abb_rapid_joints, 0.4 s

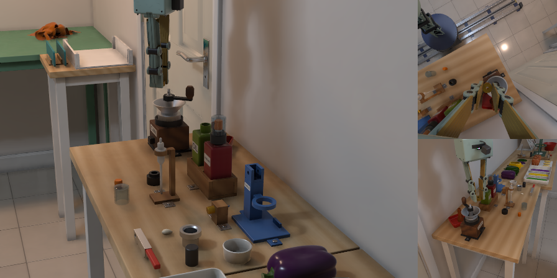R joints -24 38 94 0 48 -119, 773 335 204, 0 0 -100, 59 81 0, 27. Torso joints 160. Camera 334 -1184 629, 33 88 -35, 94 -35 1
MoveAbsJ [-24.3,37.9,94.0,0.0,48.1,-119.4], vmax, fine, tool0;
g_MoveTo 26.7;
Set_torso [159.8];

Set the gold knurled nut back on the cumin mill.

MoveAbsJ [-24.7,39.6,89.7,-0.3,50.6,-155.6], vmax, fine, tool0;
g_MoveTo 0.0;
